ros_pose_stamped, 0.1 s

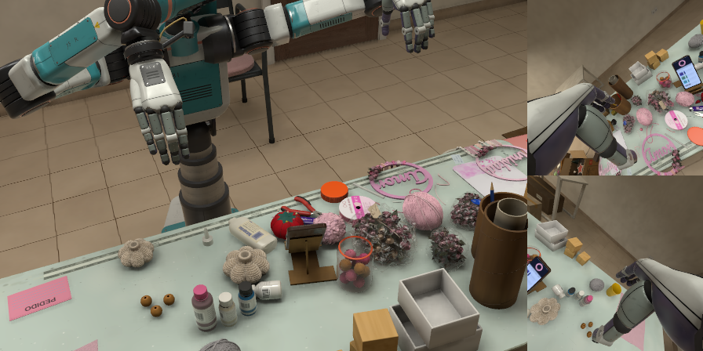R 613 -121 375, 0 0 -100, 100 0 0, 93, tips 15 -10 122, 21 103 119, 4 105 123, -13 105 119, -28 101 98. L 470 396 397, 0 0 -100, -100 -1 0, 92, tips 15 6 122, 21 -101 120, 4 -101 123, -12 -102 120, -28 -99 100. Camera 1445 -208 876, -78 22 -59, 33 94 -8
right_pose: {position: {x: 0.6129, y: -0.1213, z: 0.3754}, orientation: {x: -0.707, y: -0.707, z: 0.000, w: 0.000}}
right_gripper: {position: 0.0931}
right_thumb: {thumb_x: 0.0148, thumb_y: -0.0097, thumb_z: 0.1220}
right_index: {index_x: 0.0213, index_y: 0.1034, index_z: 0.1191}
right_middle: {middle_x: 0.0039, middle_y: 0.1051, middle_z: 0.1229}
right_ring: {ring_x: -0.0126, ring_y: 0.1053, ring_z: 0.1195}
right_little: {little_x: -0.0284, little_y: 0.1015, little_z: 0.0984}
left_pose: {position: {x: 0.4695, y: 0.3963, z: 0.3965}, orientation: {x: 0.712, y: -0.702, z: -0.001, w: 0.001}}
left_gripper: {position: 0.0923}
left_thumb: {thumb_x: 0.0151, thumb_y: 0.0062, thumb_z: 0.1221}
left_index: {index_x: 0.0212, index_y: -0.1008, index_z: 0.1199}
left_middle: {middle_x: 0.0040, middle_y: -0.1015, middle_z: 0.1229}
left_ring: {ring_x: -0.0125, ring_y: -0.1017, ring_z: 0.1196}
left_little: {little_x: -0.0284, little_y: -0.0994, little_z: 0.0996}

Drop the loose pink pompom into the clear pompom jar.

right_pose: {position: {x: 0.6125, y: -0.1208, z: 0.3759}, orientation: {x: -0.707, y: -0.707, z: 0.000, w: 0.000}}
left_pose: {position: {x: 0.4845, y: 0.4041, z: 0.3640}, orientation: {x: 0.730, y: -0.683, z: -0.001, w: 0.001}}
left_gripper: {position: 0.0737}
left_thumb: {thumb_x: 0.0150, thumb_y: -0.0048, thumb_z: 0.1221}
left_index: {index_x: 0.0212, index_y: -0.0908, index_z: 0.1230}
left_middle: {middle_x: 0.0041, middle_y: -0.0905, middle_z: 0.1229}
left_ring: {ring_x: -0.0125, ring_y: -0.0907, ring_z: 0.1196}
left_little: {little_x: -0.0284, little_y: -0.0924, little_z: 0.1026}
